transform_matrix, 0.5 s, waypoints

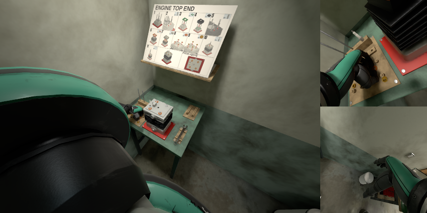R 378 -440 493, 0 0 -100, 100 0 0, 96, tips 15 -12 123, 21 106 124, 4 106 125, -13 107 122, -28 104 102. L 332 525 -4, 0 0 -100, -99 -17 0, 5, tips 18 -31 107, 19 -60 108, 6 -44 69, -10 -40 62, -21 -40 56. Base. Head 43 45. Camera 64 55 641, 51 48 -71, 68 -73 -1
right matrix: 0.000 1.000 0.000 0.378 1.000 0.000 0.001 -0.440 0.001 0.000 -1.000 0.493; gripper: 0.096; thumb: 0.015 -0.012 0.123; index: 0.021 0.106 0.124; middle: 0.004 0.106 0.125; ring: -0.013 0.107 0.122; little: -0.028 0.104 0.102
left matrix: 0.165 -0.986 0.002 0.332 -0.986 -0.165 0.005 0.525 -0.005 -0.002 -1.000 -0.004; gripper: 0.005; thumb: 0.018 -0.031 0.107; index: 0.019 -0.060 0.108; middle: 0.006 -0.044 0.069; ring: -0.010 -0.040 0.062; little: -0.021 -0.040 0.056
base: 0.000 0.000 0.000
head: 0.751 0.784

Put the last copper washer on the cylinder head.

left matrix: 0.165 -0.986 0.000 0.332 -0.986 -0.165 0.005 0.525 -0.005 -0.001 -1.000 0.018; gripper: 0.002; thumb: 0.018 -0.033 0.105; index: 0.019 -0.055 0.106; middle: 0.006 -0.044 0.067; ring: -0.010 -0.041 0.059; little: -0.021 -0.041 0.054
